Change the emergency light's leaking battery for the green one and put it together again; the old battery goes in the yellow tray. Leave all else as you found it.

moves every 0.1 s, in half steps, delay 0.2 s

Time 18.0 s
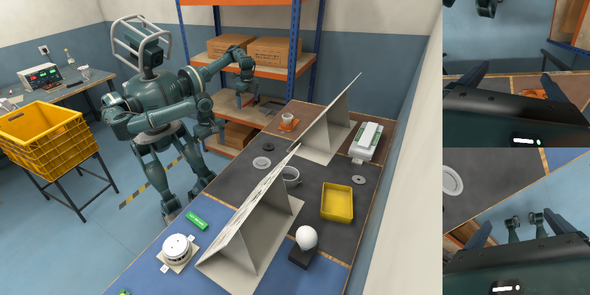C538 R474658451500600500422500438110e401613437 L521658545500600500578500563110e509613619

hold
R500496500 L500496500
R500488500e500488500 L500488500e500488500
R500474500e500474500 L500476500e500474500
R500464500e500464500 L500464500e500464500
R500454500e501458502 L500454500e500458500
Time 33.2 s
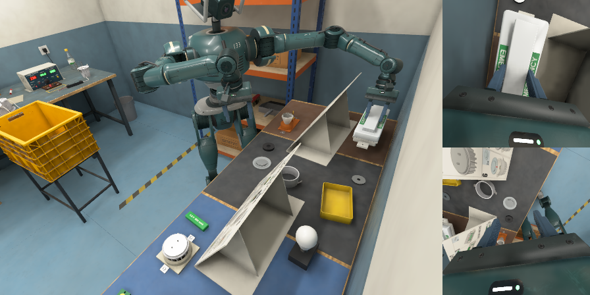C538 R504617438512599512401511511070e426576452 L648649474480594473420500560043e623585554

R444498500514534490500 L499384497e496472495
R444498500514534490500 L499386497e494470491
R444498500515532493500 L498386499e493468485
R447498500515532493500 L492388497499502502500e491464477
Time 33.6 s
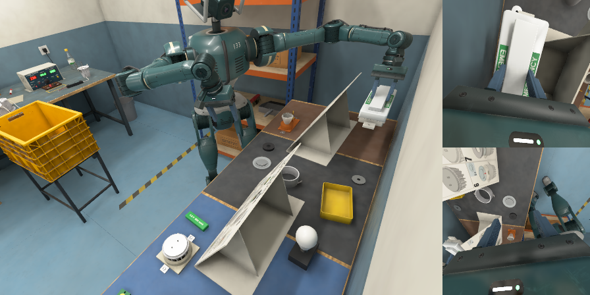C538 R492616439523596517408516537070e410579455 L648625474480594473420500559043e622580554

R447498500514534490500 L467404492499506502500e491466484
R445498499514534490500 L435426482498512499500e493474495
R444498500513534492500 L408456478498516499500e498488503
R444498500513534492500 L395482477500518500500e498498506
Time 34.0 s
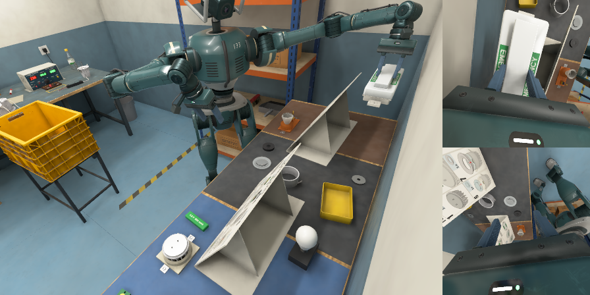C538 R480616439534592520422516560070e396582461 L645602473478594473421499561043e621572551

R445498499514532490500 L389498478502518501500e498498499
R446496497514532490500 L388496477499518502500e497492493
R443496498513534492500 L388496477499520502500e496490485
R443498498513534492500 L389496478500520500500e494486477
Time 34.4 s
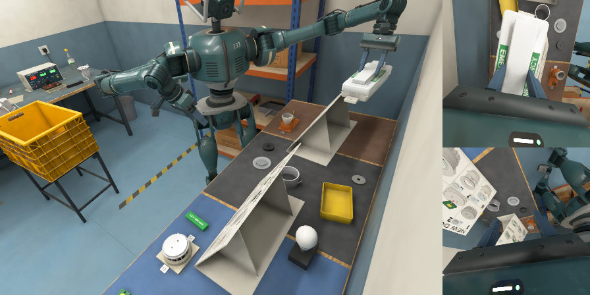C538 R468615439546587519441514580070e383585470 L624597468476594476429500570043e621571551

R446498497513534492500 L388496477502518501500e491484470
R445498499514532490500 L389498475502518501500e487478462
R448498498513530492500 L390498476500518500500
R451498498512530493500 L392496477500518500500
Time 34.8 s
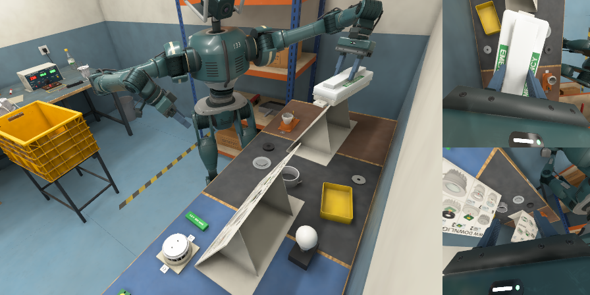C538 R456614438556582514465508593070e373586482 L599597463473594480439500580043e619568547

R461498497509524494500 L391500479499518502500
R472498498506516495500 L392506477499520502500e476478447
R486498500504508498500 L392510477500520500500e471478444
L392514477500518500500e467482439
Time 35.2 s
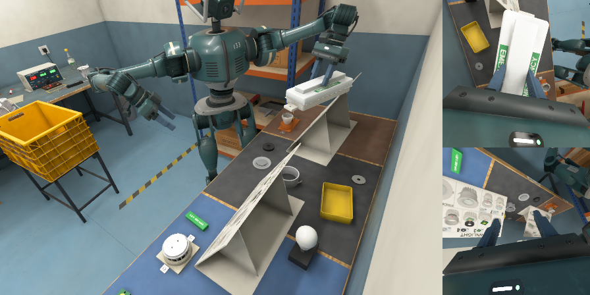C538 R446614437563578508486501599070e366588492 L575598458470594483451500587043e616564537

R500500500500500500500 L395520477500516500500e462486438
R500500500 L397522478500516500500e459490436
L397526478500518500500e455494435
L399530477499518502500e450496435
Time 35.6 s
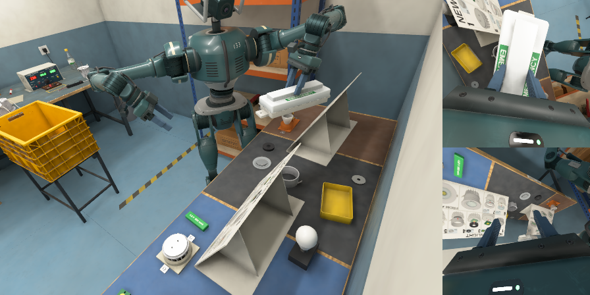C538 R444614437564577507490500599070e366588493 L552602453468594488464500593043e608560524

L399534477500516500500e446502434
L399532477500516500500e440504435
L404530478500516500500e435506439
L410528480499516502500e437508447
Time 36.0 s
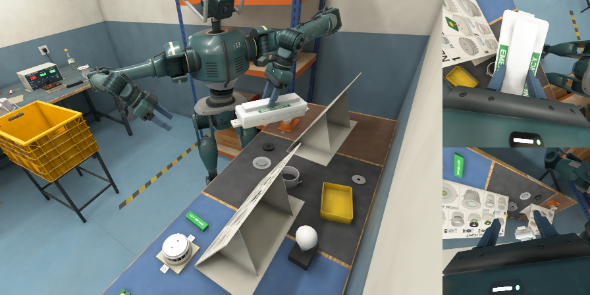C538 R444614437564577507490500599070e366588493 L529609448467594492477500597043e597560509

L429522483497512501500
L450516488498508499500
L476504493
hold
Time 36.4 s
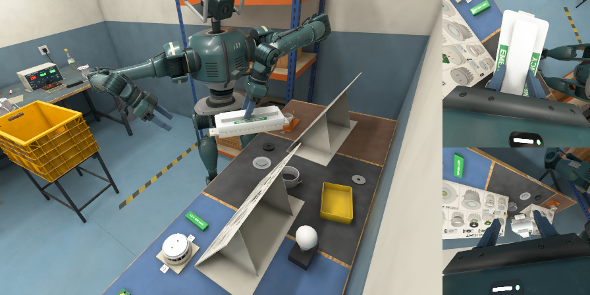C538 R444614437564577507490500599070e366588493 L509616444466594496488500599043e584561497

L503496499
hold
hold
hold
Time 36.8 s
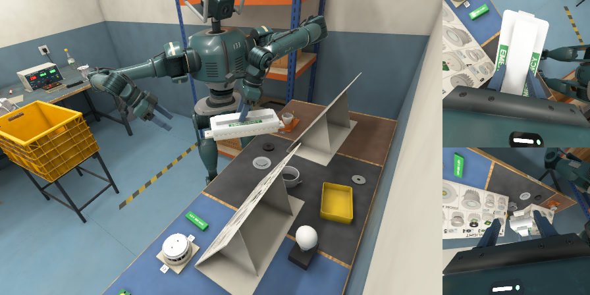C538 R444614437564577507490500599070e366588493 L506617444466594496489500599043e581562495

B500498501
B500496504
B500493507
B501490510
B501487512
